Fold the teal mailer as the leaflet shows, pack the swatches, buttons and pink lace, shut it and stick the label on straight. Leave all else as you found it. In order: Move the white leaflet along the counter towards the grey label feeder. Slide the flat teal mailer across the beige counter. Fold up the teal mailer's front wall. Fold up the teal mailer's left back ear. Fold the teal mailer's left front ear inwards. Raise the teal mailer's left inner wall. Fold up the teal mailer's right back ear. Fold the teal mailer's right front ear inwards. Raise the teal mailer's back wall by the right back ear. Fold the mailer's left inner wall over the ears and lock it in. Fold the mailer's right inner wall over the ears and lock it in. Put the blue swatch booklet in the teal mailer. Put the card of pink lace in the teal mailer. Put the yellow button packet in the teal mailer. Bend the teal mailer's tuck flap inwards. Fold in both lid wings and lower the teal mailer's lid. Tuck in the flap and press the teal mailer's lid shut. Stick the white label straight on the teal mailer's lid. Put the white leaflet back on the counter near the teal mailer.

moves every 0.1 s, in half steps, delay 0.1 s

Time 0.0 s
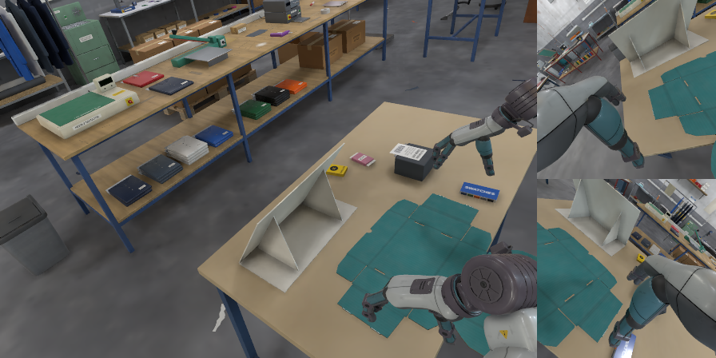C536 R619671466500600501413499549119t521486652i530630654m506630655e749586488 L542669345500600500587500451119t522514652i530370654m506370654e577670231

hold
R500496500 L500498500
R500490500e502488496 L500490500e500498504
R500480500e500474496 L500480500e501494507
R501472498e501464494 L501472498e503486508
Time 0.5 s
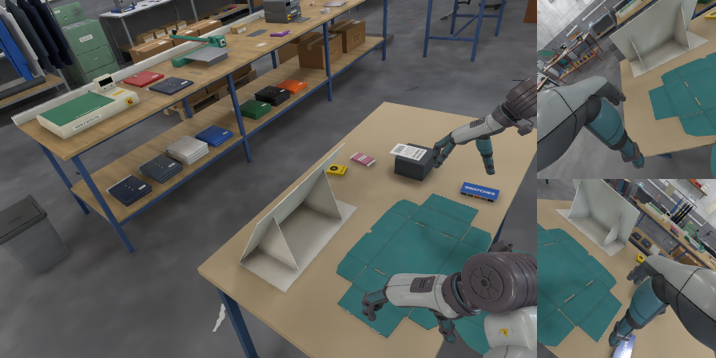C536 R619669466500600501413499549119t521486652i530630654m506630655e749583487 L542667345500600500587500451119t522514652i530370654m506370654e577669232

R501466498e501458494 L503464499e503478508
R500458500e502452492 L502458501e503472508
R499450502e503448490 L499452502e500466509
R500446500e505450489 L498446499e498466513
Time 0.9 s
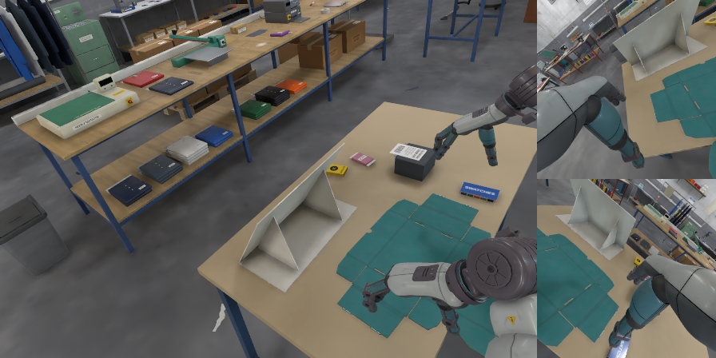C536 R619659466500600501413499549119t521486652i530630654m506630655e750573485 L543657345500600500587500451119t522514652i530370654m506370654e577663234

R500452500e505454491 L500450500e500468509
R500460500e504456493 L502458501e502468505
R500464500e501458494 L500464500499500502500e504470502
R500464500502500501500e503460495 L498466499e504470502
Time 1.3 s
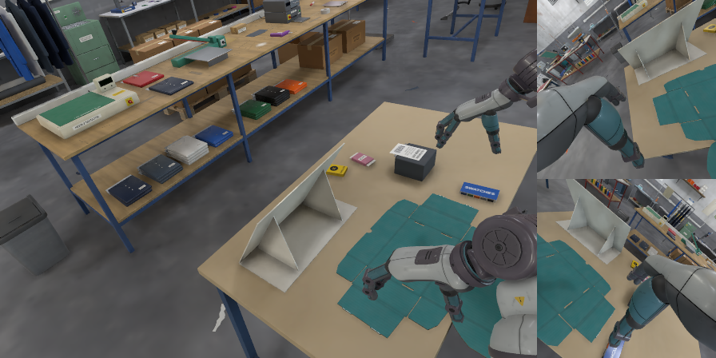C536 R620650466500600501413499549119t521486652i530630654m506630655e750563483 L543647344499600500587501451119t522514652i530370654m506370654e577656236

R500464500e503460495 L500464500e504468502
R500460500e503458495 L500460500e503466504
R500460500e501456494 L500460500e503466504
R500462500e501456494 L500462500e504466502
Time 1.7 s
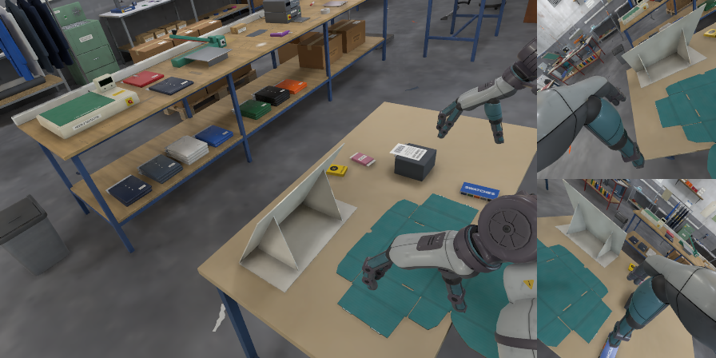C536 R620641466499600502413499549119t521486652i530630654m506630655e750554482 L543639344499600500587501451119t522514652i530370654m506370654e578648237

R500462500e503458495 L500462500502500501500e504464502
R500460500e503458495 L500458500e504464502
R500460500e503456495 L502460501e503464504
R500460500e501454494 L502460501e504462502
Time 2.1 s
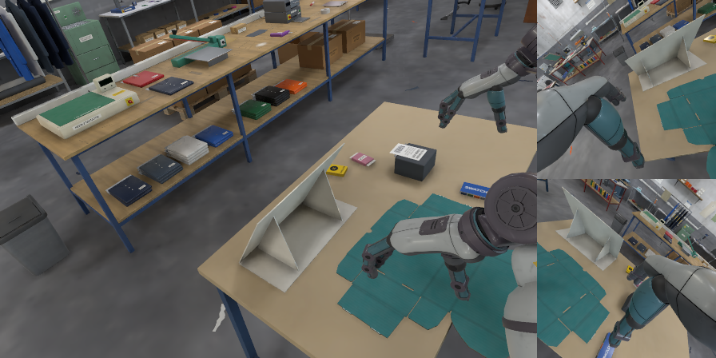C536 R620633466499600501413499549119t521486652i530630654m506630655e751547481 L543631344499600501587502451119t522514652i530370654m506370654e578643237

R500460500499500502500e501454494 L500462500e506462501
R500454500e504450493 L498454499e505458503
R500454500e502448492 L500454500e506456501
R500456500e500448491 L500454500e507456499
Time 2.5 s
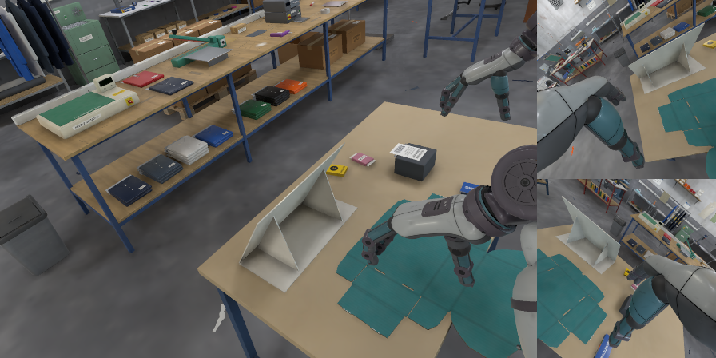C536 R620623466498600501413498549119t521486652i530630654m506630655e751533479 L543620344499600501587502451119t522514652i530370654m506370654e580631238

R500458500e500448491 L500458500e509458500
R501454498502500501500e501446489 L500456500e509456500
R501456498e499444488 L502456501e512456499
R502456501e500442487 L503456499e513454497
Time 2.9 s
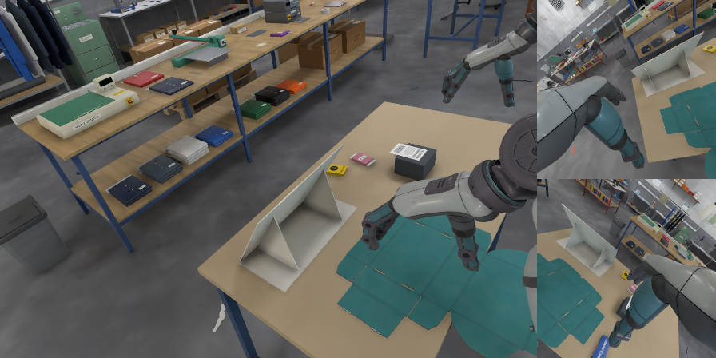C536 R620614466498600502413498549119t521486652i530630654m506630655e751525477 L543612344499600501587502451119t522514652i530370654m506370654e581624238

R502458501e498444486 L501458498e515454497
R500460500e498446486 L500460500e516456499
R500462500e497446485 L500460500e516458499
R499468502e495450484 L499466502e519460498
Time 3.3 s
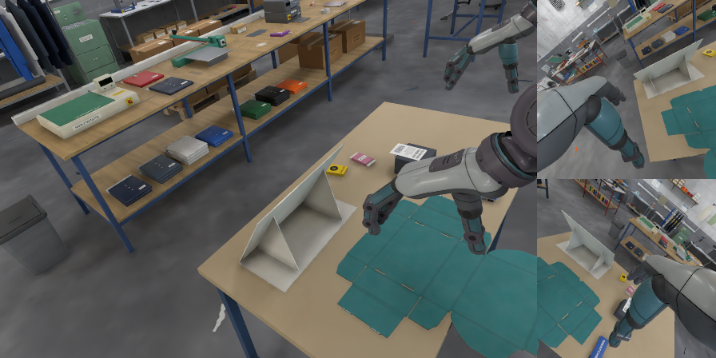C536 R620605466498600502413497549119t521486652i530630654m506630655e751512474 L543602344499600501587501451119t522514652i530370654m506370654e584614238

R500476500498500499500e492454485 L499478502e521466498
R498486499e489464487 L499488502e521476499
R499498502499500497500e490482493 L497498501498500499500e514492503
R499508502 L497508501e504504505
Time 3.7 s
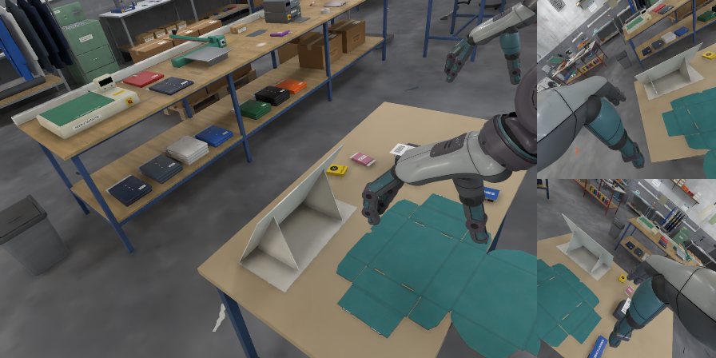C536 R620601466500600501413499549119t521486652i530630654m506630655e748501471 L543598344499600500587501451119t522514652i530370654m506370654e589606238

hold
hold
R500488500 L501488498502500501500
hold
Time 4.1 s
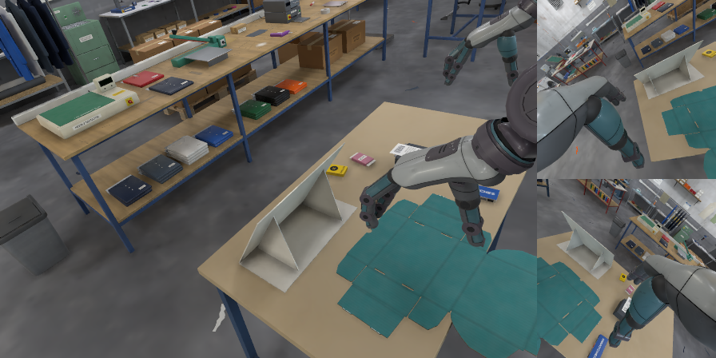C536 R619602467500600501413500549119t521486652i530630654m506630655e748502471 L542599345499600500587500451119t522514652i530370654m506370654e589607239

hold
hold
L499498502 B500502499
B500503498
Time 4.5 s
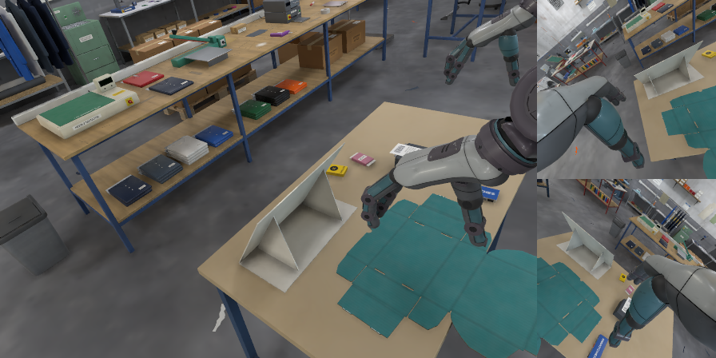C536 R619601466500600501413499549119t521486652i530630654m506630655e748502471 L542599344500600500587500451119t522514652i530370654m506370654e589607238

B500504498
B501505498
B501506497
B500506496
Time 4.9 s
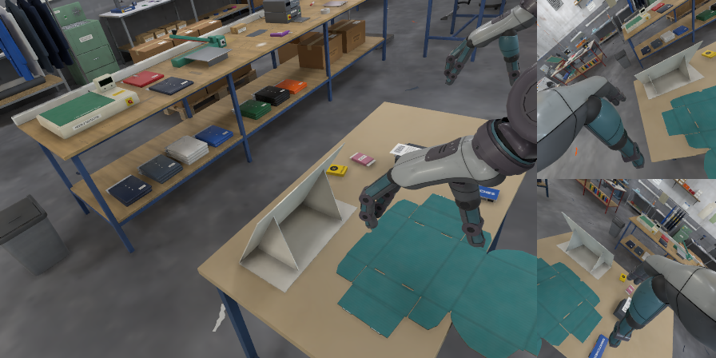C536 R619601465500600501413499550119t521486652i530630654m506630655e748502470 L542599344499600500587500450119t522514652i530370654m506370654e587607238

B500507496
B501509495
B501510495
B501511494
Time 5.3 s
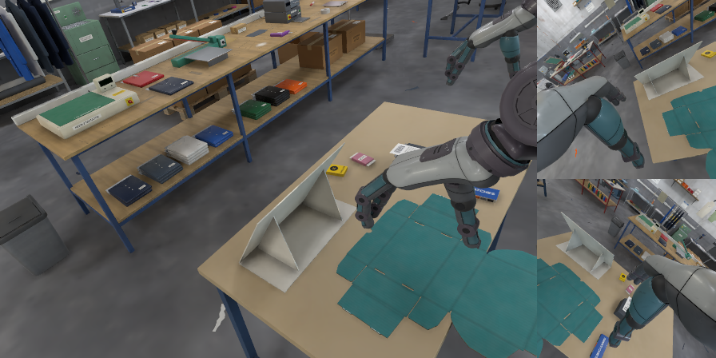C536 R619601464500600501414499551119t521486652i530630654m506630655e748502467 L540599344499600500586500449119t522514652i530370654m506370654e584607237

B501512494
B501513493
B501513492
B501514492
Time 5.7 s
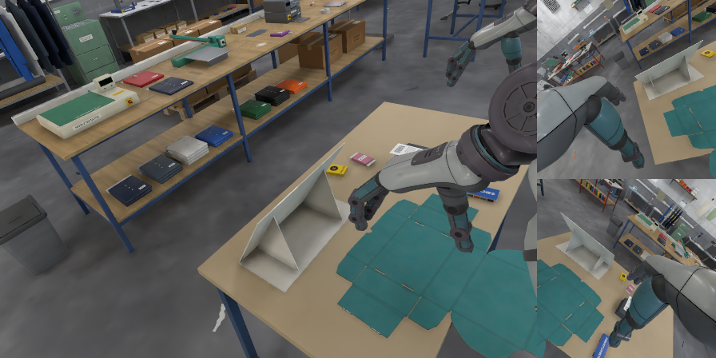C536 R619601462500600501415499552119t521486652i530630654m506630655e748502462 L537599343500600500585500447119t522514652i530370654m506370654e580607235

B501516492
B501517491
B502517490
B502518490
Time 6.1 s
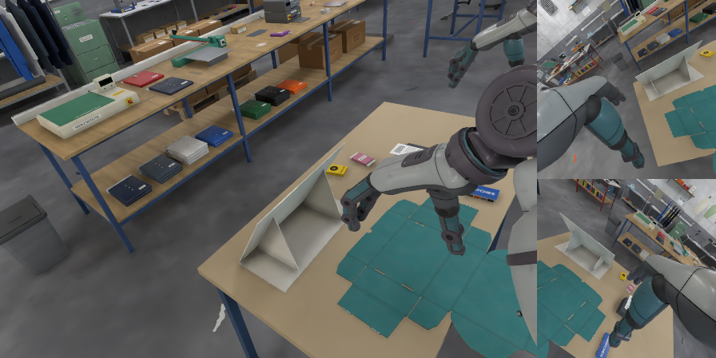C536 R619601459500600501416499555119t521486652i530630654m506630655e747502456 L534599342499600500584500445119t522514652i530370654m506370654e574607234

B501520490
B501521489
B502521488
B502522488
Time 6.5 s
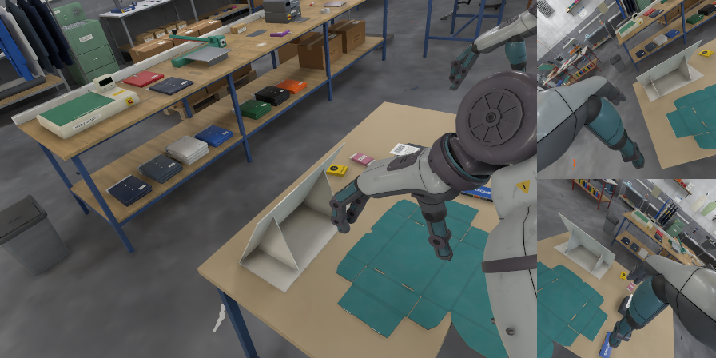C536 R618601455500600501418499557119t521486652i530630654m506630655e747502448 L529599341500600500582500442119t522514652i530370654m506370654e566607231

B502523488
B502524487
B502524486
B502525486
